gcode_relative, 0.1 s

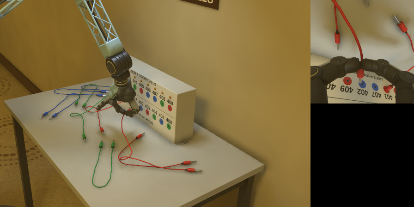R 688 -186 114, 17 21 -96, -59 80 6, 0, tips 0 -15 157, 30 124 157, 0 8 160, -30 120 160. Base. Camera 137 -1589 888, 40 81 -43, 90 -43 3

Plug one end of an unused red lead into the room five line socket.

G91 G1 X-6.5 Y22.5 Z0.4 A-0.2 B0.2 C-2.0 S0.0
